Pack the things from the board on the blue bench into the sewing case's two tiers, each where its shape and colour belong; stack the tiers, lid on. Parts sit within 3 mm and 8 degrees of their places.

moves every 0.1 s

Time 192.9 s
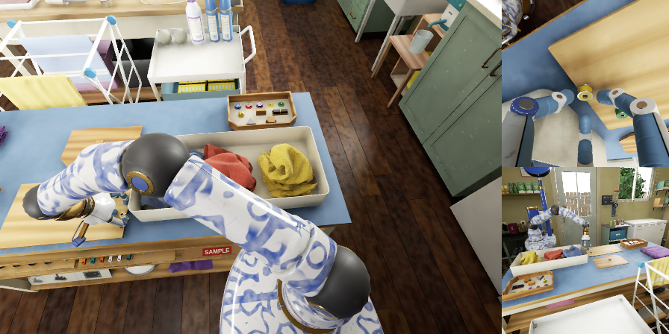C557 R402673328512594532434483573034t500475647i521513646m478512647e465573303

hold
hold
hold
Rt500506500i496497500m506497500
Rt500511500i491494500m510495500
Rt500503499i497498499m504498498
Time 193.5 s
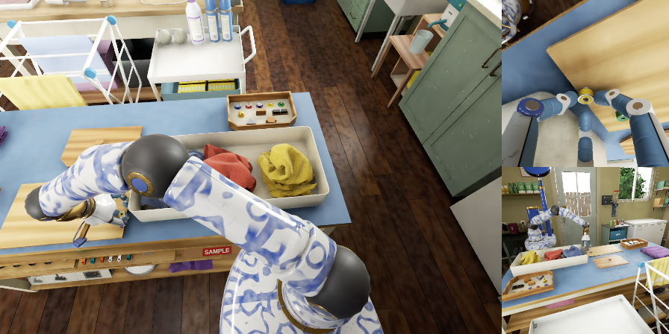C557 R402674328511594532434483573022t500482647i517510647m484509647e465574303

Rt500506498i492495497m509495496
Rt500508496i489493494m511494494
Ri490494496m509494496
Rt500508497i493493496
Ri495491496m502499499
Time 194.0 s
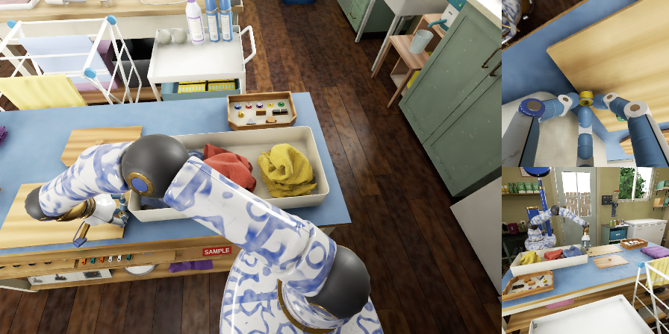C557 R402674328511594532434483573011t500483646i513511645m494503642e465574303

Ri495490496m501500500
hold
hold
R500488500
R500475500
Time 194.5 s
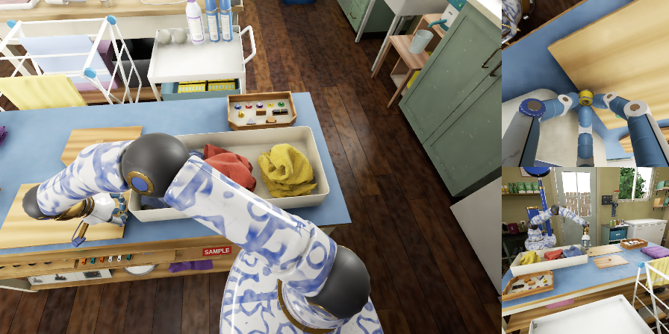C557 R402671328511594532434483573011t500483646i513510645m494503642e465573303

R501458500i495489496
R501447500
R500439500
R502439502500499500500
R512448512500497500500e522475504
